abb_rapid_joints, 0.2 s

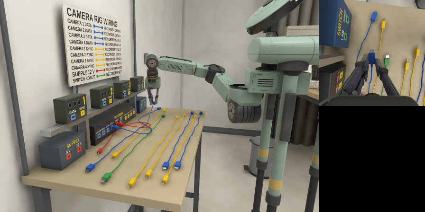R joints 72 109 -79 92 94 -103 103, 709 -272 96, 4 -27 -96, -99 -12 0, 17. Torso joints 580. Base. Camera 336 999 381, 25 -94 -23, -97 -26 0
MoveAbsJ [72.4,108.8,-79.1,91.8,93.6,-103.5,103.0], vmax, fine, tool0;
g_MoveTo 17.0;
Set_torso [579.6];
Set_base [0.0,0.0,0.0];

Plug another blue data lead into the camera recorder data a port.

MoveAbsJ [70.1,111.4,-75.1,91.8,96.2,-106.2,97.6], vmax, fine, tool0;
g_MoveTo 0.3;
